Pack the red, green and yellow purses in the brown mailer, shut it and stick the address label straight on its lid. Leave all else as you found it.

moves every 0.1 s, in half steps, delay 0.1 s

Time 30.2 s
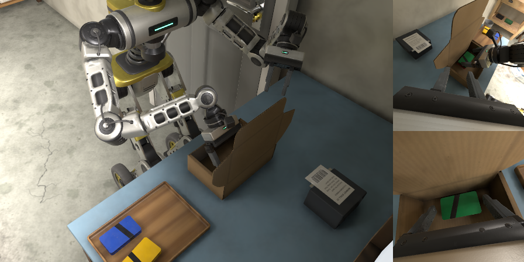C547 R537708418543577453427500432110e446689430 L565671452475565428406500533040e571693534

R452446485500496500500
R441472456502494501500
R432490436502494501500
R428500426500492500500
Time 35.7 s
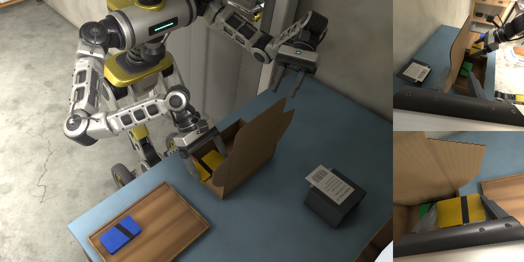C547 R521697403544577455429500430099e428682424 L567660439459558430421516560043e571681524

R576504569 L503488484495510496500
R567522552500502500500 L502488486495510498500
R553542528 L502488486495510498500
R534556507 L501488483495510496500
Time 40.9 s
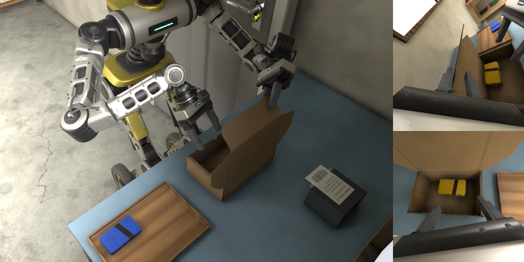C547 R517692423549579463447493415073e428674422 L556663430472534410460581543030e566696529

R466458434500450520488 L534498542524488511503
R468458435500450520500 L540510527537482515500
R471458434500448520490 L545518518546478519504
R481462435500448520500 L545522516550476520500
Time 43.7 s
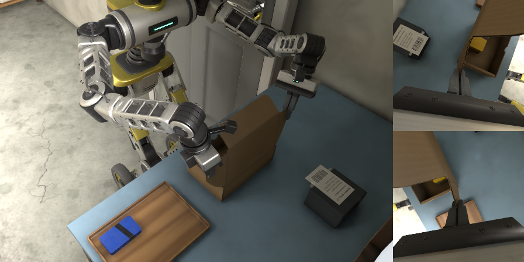C547 R516683388528596507547493412002e445654422 L574684440479588457417507555002e573673523

R493510530502568495500 L470508508497432503500
R495512535503578493500 L464510508495422502500
R499514541500584489500 L456512504490418502500
R503516543500586485500 L453514501487416501500
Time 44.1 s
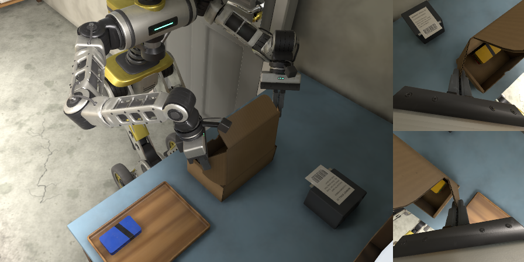C547 R514684394533594492496493400002e435659420 L567685442504585447400508505002e573682527

R507518543498584479500e479530502 L453516496482416501500
R508520541497580477500 L456518495478420499500
R510522537497570472500 L459520493474430499500
R510524531493558471500 L466522493471444496500
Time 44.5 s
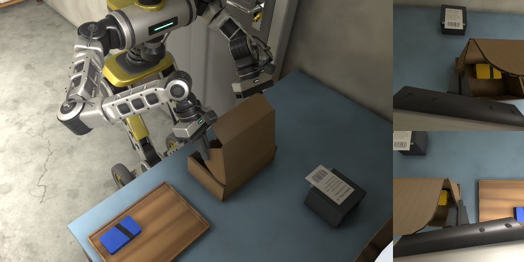C547 R515687404536587467438496422002e429665420 L557688442539575447417504445002e566689522

R505528524489540471500 L474524499471464491500
R498530519484520473500 L480526504472482485500
R492532514478506477500 L485528509474494480500
R491532511474498480500 L491530511478502477500
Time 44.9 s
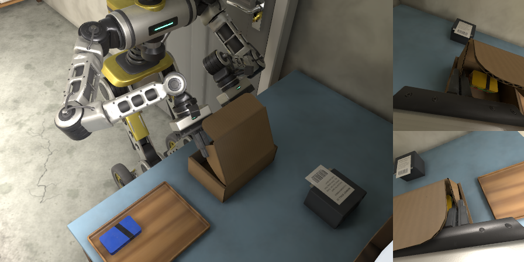C547 R516692408544573447420505440002e425672421 L553693442559557442432495427002e559696522

R489528506473488486500 L494528513485512476500
R488524501474482495500 L499524513492518474500
R491516500483488499500 L500514509498512486500
L499506502502504496500
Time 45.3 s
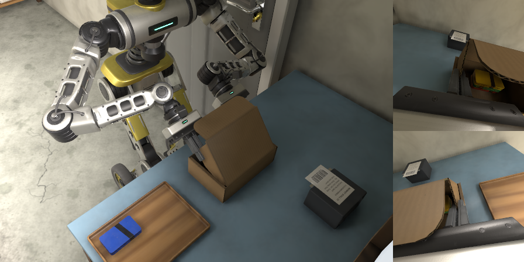C547 R513697409556555438426499432002e414677424 L552698445562537431425501433002e563701532

hold
hold
Le493510501
Le471534507
Le452552509
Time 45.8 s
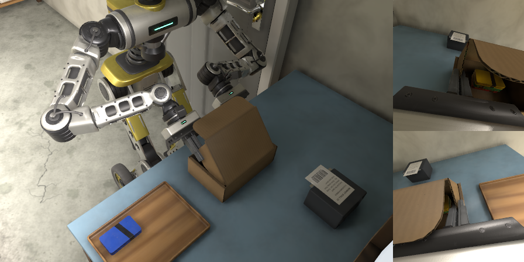C547 R513697409556555438427499432002e413678424 L552698445562537431425501434002e563702533

Le439558510
Le432556509
Le426550508
Le422544507
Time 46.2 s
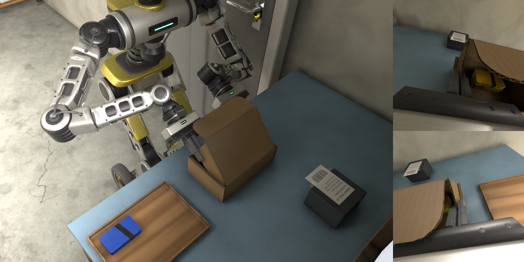C547 R513697409556555438427499432002e413678424 L552698445562537431425501434002e551714536

Le417538504
Le422530502
hold
hold
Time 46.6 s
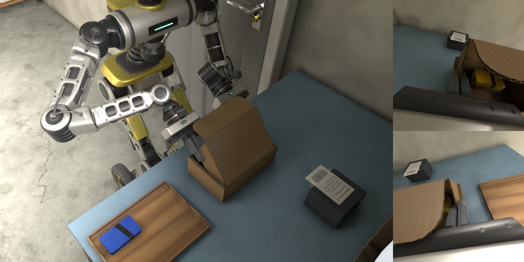C547 R513697409556555438427499432002e413678424 L552698445562537431425501434002e534722537

hold
R502504501502500501512
hold
hold
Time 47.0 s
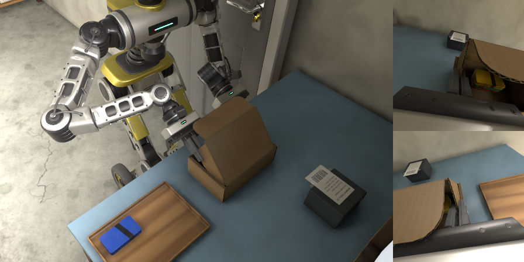C547 R513697410556556439427499432014e413678424 L552698445562537431425501434002e533722537

hold
R493490506
R476476524
R464466536
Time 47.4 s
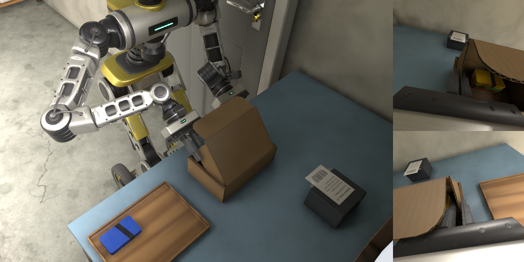C547 R512696411556556439427499432014e413677424 L552698445562537431425501434002e533722537

R464466536
R464462521498494505500
R459452494496480514500
R462442476494460524500
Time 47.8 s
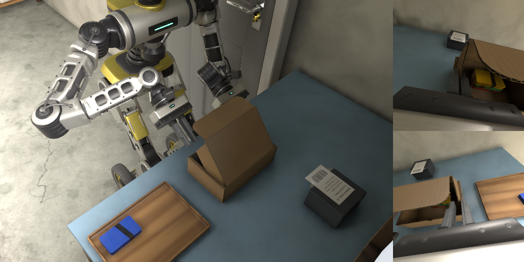C547 R503688417557557440430496429014e408674424 L552698445562537431425501434002e533722537

R477434479492440532500
R494430493490428533506e468438508
R523432521481418527500
R549442546469412519514
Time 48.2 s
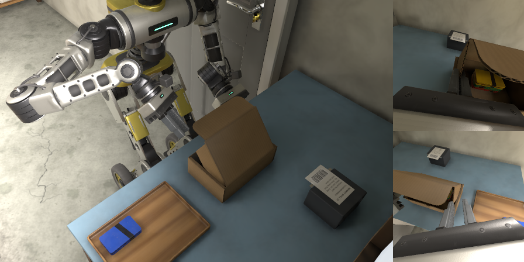C547 R500673414565567464471478407020e396661427 L552698445562537431425501434002e533722537

R570464564457410512500
R583482573451412506522
R607488570449422501500
R615490561454438499516
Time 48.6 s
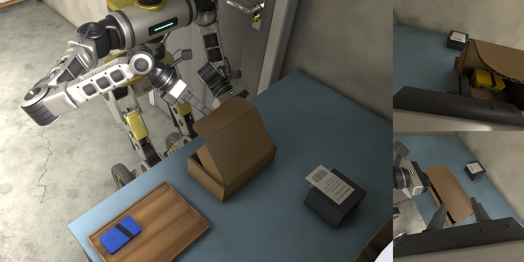C547 R516665428575566491534449421056e408658422 L552698445562537431425501434002e533723537

R588500544471466500500
R550512525
R523524513
R509528509501500498500 L500502500499500502512
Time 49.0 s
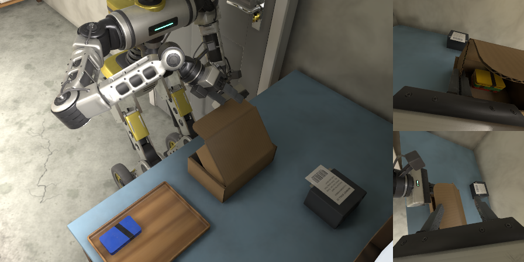C547 R533666437576564496550437440072e427659420 L552698445562537431425501434002e533722537

R502518505
R500506500
hold
L496496505
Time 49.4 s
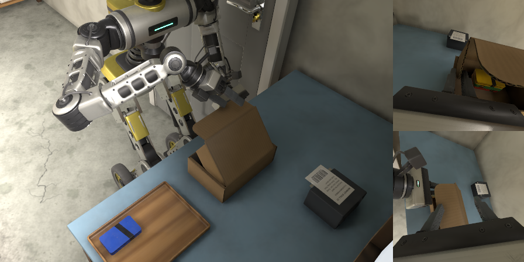C547 R534669437577564496550437440072e427661420 L552698445562537431425501434014e533723537

L479486521
L464478541
L457474551
L469476550502502501500
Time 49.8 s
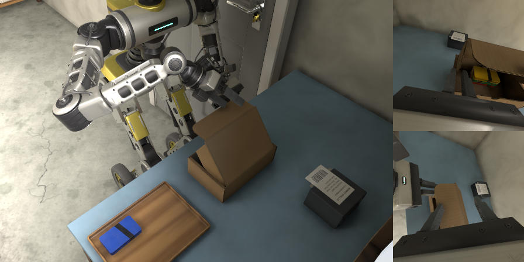C547 R534669437577564496550437440072e427661420 L546695451562537431425501434014e531724538

L519488540502508501500
L568504524505518504500
R499506502e496494500 L584514489509538509500e543498535
R499512502 L580516455510554511495e536490508
